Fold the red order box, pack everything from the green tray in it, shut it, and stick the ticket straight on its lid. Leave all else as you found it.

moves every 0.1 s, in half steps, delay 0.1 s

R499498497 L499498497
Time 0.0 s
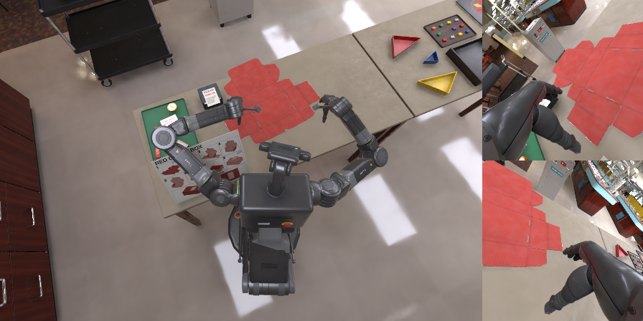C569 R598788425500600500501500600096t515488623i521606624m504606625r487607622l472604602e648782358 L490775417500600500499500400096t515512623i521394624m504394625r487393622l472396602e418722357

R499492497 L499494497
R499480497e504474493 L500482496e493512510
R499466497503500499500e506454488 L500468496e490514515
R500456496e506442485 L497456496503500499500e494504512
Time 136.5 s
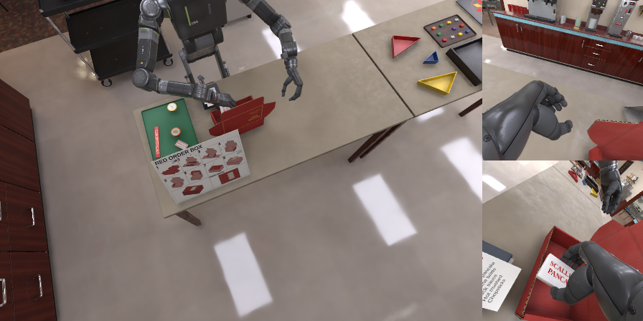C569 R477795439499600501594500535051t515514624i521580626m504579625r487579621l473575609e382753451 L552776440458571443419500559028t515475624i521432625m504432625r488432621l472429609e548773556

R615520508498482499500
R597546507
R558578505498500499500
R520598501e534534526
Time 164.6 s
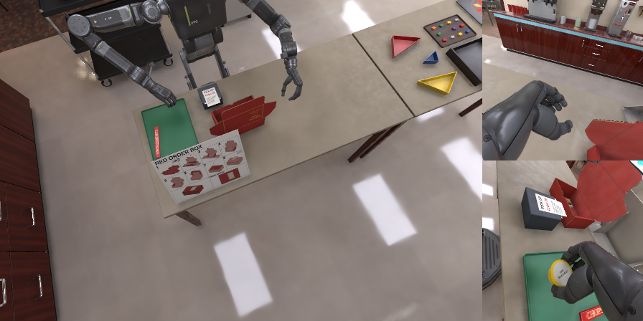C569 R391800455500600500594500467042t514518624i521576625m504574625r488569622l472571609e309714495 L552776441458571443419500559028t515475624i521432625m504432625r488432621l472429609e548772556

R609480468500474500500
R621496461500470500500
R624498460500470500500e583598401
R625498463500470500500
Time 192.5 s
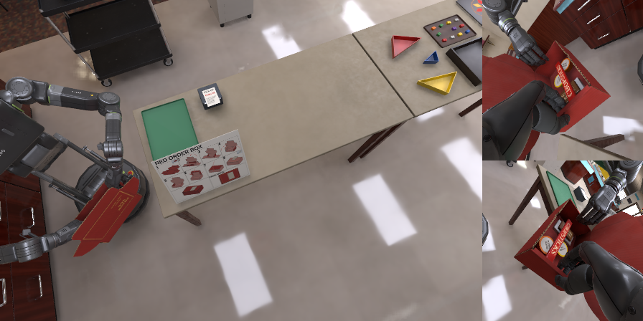C569 R323785265517598490551500586005t515537624i522557626m503558625r488556621l472553609e231744233 L355785319517598489553500585005t515462624i521442625m504443625r488442621l473443609e335756408

B554451510
Lt501487495i500506498m500510495 B553452511
Lt501488495r500502499 B553452511
Li500505498m500509495 B551453510
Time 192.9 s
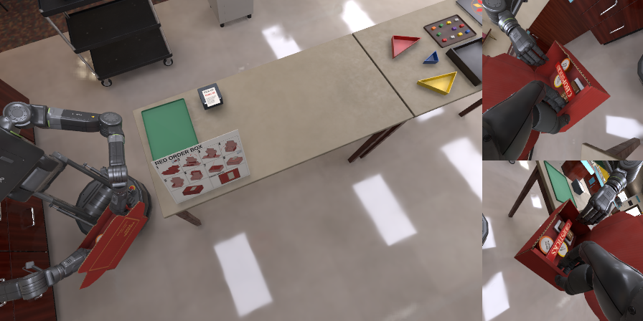C569 R335785237518598490548500588005t515537624i522557626m503558625r488557621l472553609e244744203 L366785293518598490550500587005t515462624i521442625m504443625r488442621l473443609e343756381

Lt501489496m501509496 B550454510
Lt501488496 B548456509
Lt502485495i499507498m501510495 B546458509
Lt502485494 B545459509
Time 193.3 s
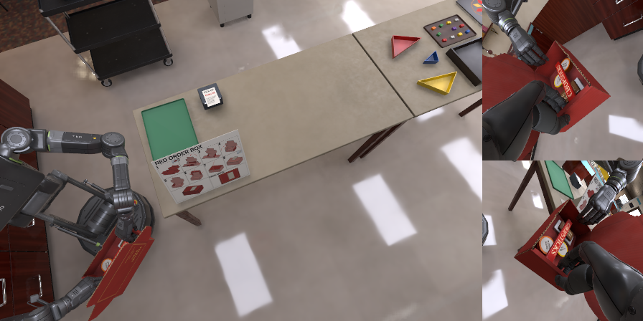C569 R347785212518598491546500589005t515537624i522557626m503558625r487557621l472553609e257744175 L376785268518598491547500588005t515462624i522442625m505442625r488442621l473443609e350756356

Lt502484494 B542461509
Lt501485495m500511495 B540463508
B538465507
Lt501486495 B536467507
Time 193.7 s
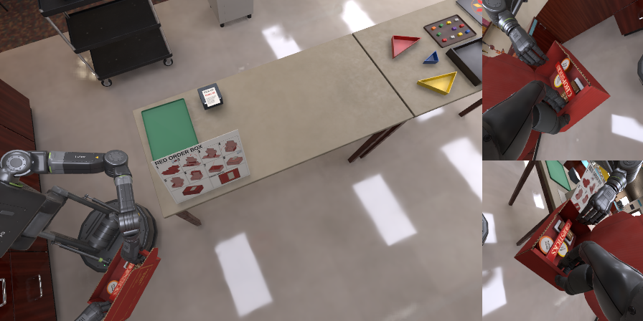C569 R358785191518598492543500590005t515537624i522557626m503558625r487557621l472553609e268744152 L385785247518598491545500589005t515462624i521442625m504442625r488442621l473443609e357756336

Lt502487495m500510495 B533470507
Lt501489496i500506498 B531472506
B528474506
Lt501490496i500505498m501509496 B525477505
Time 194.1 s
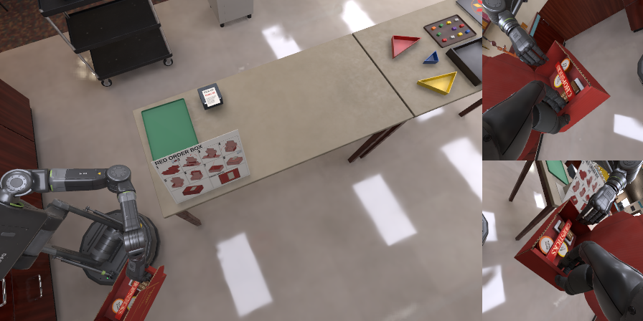C569 R367785175518598492541500591005t515537624i522557626m503558625r487557621l472553609e277744135 L393785232518598491543500590005t515462624i521442625m503442625r488442621l473443609e363756320

Lr500502499 B522480504
B519482504
Rt501508498i498490497 Lt502488496i500506498 B516485503
Lt502485495i499507498m501510495 B512488502
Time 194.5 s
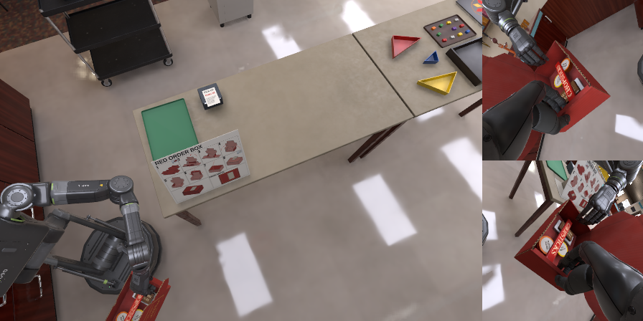C569 R373785164519598492540500592005t515537624i522557626m503558625r487557621l472553609e283744124 L398785222518598492542500591005t515462624i521442625m504442625r488442621l473443609e366756311

Lt502484494 B509492502
B506495502
Rt501506498i500492497m501497499r500501501 Lt502486495 B503497501
Rt501505498 Lt502487495
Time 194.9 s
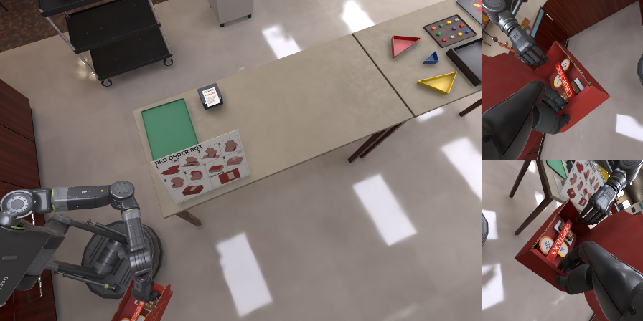C569 R375785160519598492540500592006t515537624i521557626m503558625r487557621l472553609e285744121 L400785218519598492542500591005t515462624i521442625m504442625r488442621l473443609e368756308

Rt501504498i500493497
Rt501504499
Rt501506498i499491497r500499500 Lt502488496i500506498
Rt501510497i499489496m500496498
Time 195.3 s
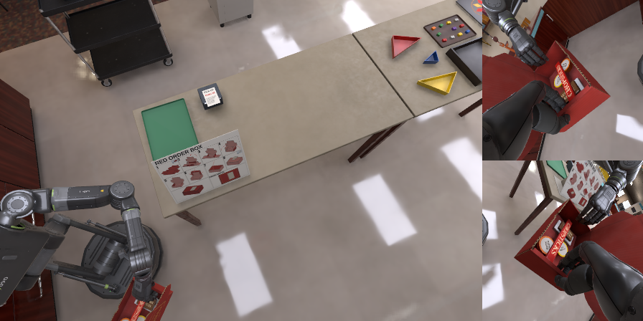C569 R375785160519598492540500592006t516536624i522557626m504558625r487558622l472553609e285744121 L400785218519598492542500591005t515462624i521442625m504442625r488442621l473443609e368756307

Rt501511496m500495498r500498499
hold
Rt501510497
hold
Ri499489496
R497498501 L497498501500500500500
B502499502
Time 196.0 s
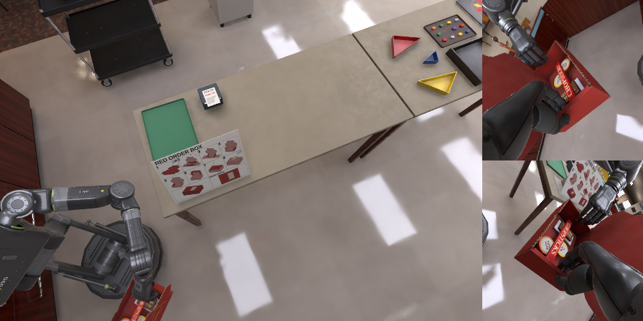C569 R375785160519598492540500592005t516537624i522557626m504558625r487557621l472553609e285744121 L400785218519598492542500591005t515462624i521442625m504442625r488442621l473443609e368756307

B506498504
Rt501509497i499490496m500496498 B509497506
Rm500497499 B512496508
Rt501508498 B516495511
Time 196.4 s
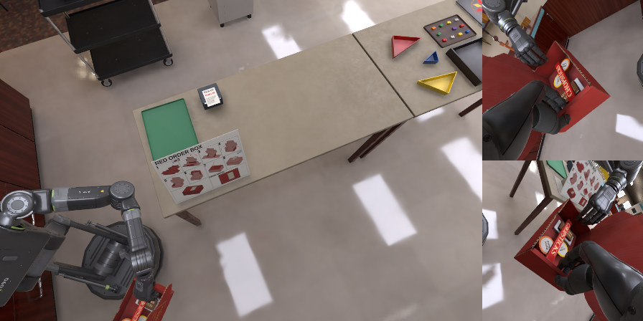C569 R378785160519598492538500592005t516537624i522557626m504557625r487557621l472553609e290744119 L402785218518598492541500591005t515462624i521442625m504443625r488442621l473443609e369756306

B520494514
B523493516
B526493518
Rt501508497i498491497r500501500 B529492521
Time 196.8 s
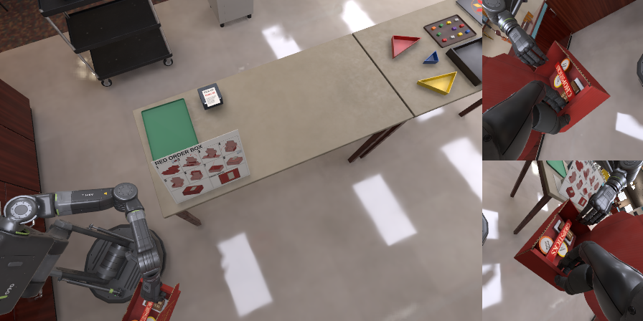C569 R389785158519598493534500594006t516536624i522557626m504558625r487557621l472553609e304744113 L411785217519598493536500593005t515462624i521442625m504443625r488442621l473443609e374756304

R500496500t501507498 B532491523
Ri499492498 B535490524
Rt501506498i500491497 B538489526
Ri500492497 B540488529
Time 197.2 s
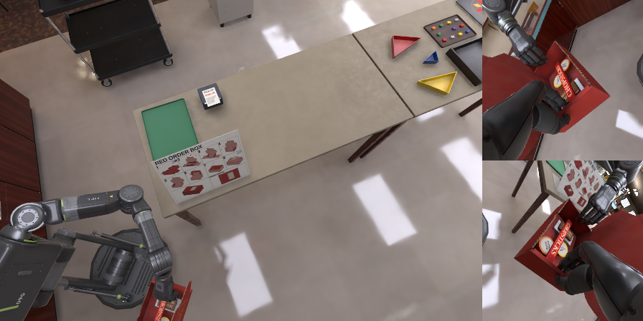C569 R407785158519598494527500596006t515536624i521557626m504558625r487557621l472553609e326744106 L424785218519598494530500596005t515462624i521442625m504443625r488442621l473443609e382756302

Rt501505498r500501501 B543487531
B546487532
Rt501507498 Lt501488496m500509496r500501500 B549486534
Rt501509498i499491497r500499500 B551485536
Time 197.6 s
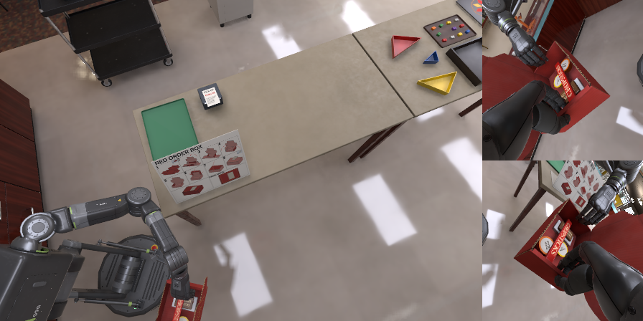C569 R430785158520598496518500598006t515536624i521557626m504557625r487558622l472553609e356744099 L441785220520598496520500598005t515462624i521442625m504443625r488442621l473443609e391756299

Rt501511497i499490497r500498499 L501496503 B553485538
B555485538
Rt501509497i499491496 B557484539
Rt501507498i499491497 Li500505498 B559484541
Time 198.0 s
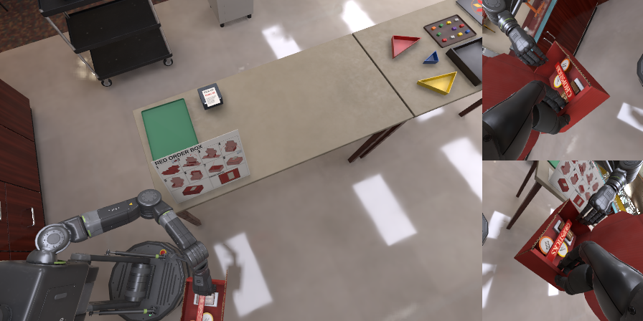C569 R458785162520598499507500600005t515537624i521557626m504558625r487557621l472553609e392744094 L462785225520598499509500600005t515462624i521442625m503443625r487442621l473443609e403756298

Rt500505499i499492497 B559484542
Rt500505498r500501500 Lt501489496 B561483543
Lt501488496 B562483544
Rt501505498i500493497m500498499 B564483545
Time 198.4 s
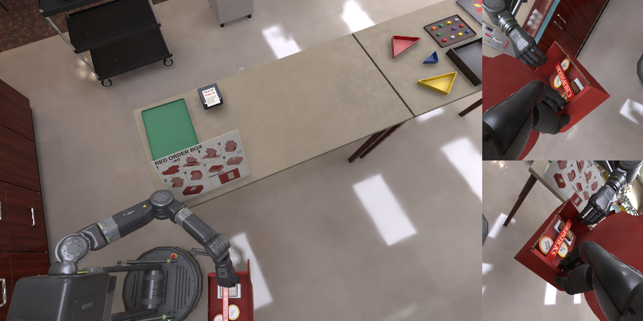C569 R489785170520598501494500600006t515536624i521557626m504558625r487557621l472553609e432744095 L484785233520598501496500600005t515462624i521442625m503443625r487442621l473443609e417756298

B564483544
Rt501508498i500491497m501497499 B564482544
Rt501510497i499490496m501496498 B564482545
Rt501512496i499489496 B565482546
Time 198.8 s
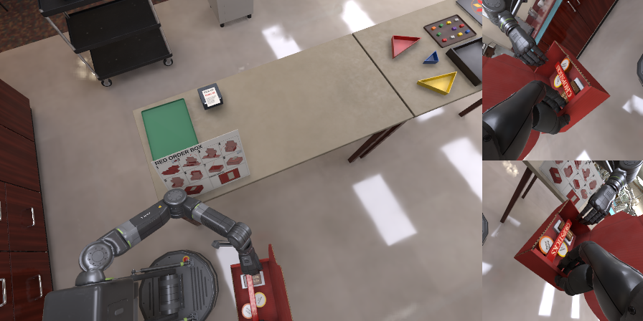C569 R520785183520598504480500598006t515536624i522557626m504558625r487558621l472553609e475744100 L507785245520598504482500598005t515462624i521442625m503443625r487442621l473443609e431756300

Rt501511497 B565483546
B565483545
Rt501510497 B564482545
B564482545
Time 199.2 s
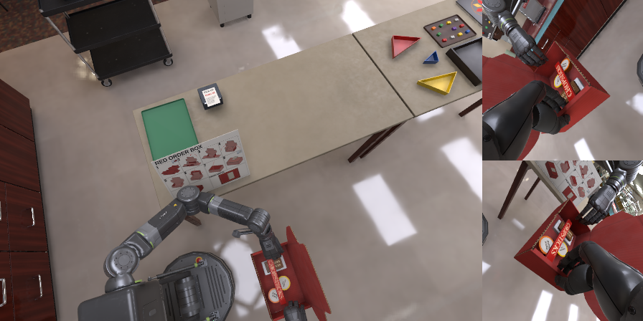C569 R550785201519598507466500594005t515537624i522557626m504558625r487558621l472553609e516744112 L528785260519598507468500595005t515462624i521442625m503443625r487442621l473443609e445756303

Rt501509497i499490496 B562483544
Rt501508498i499491497 B562483543
B560484542
B559484541
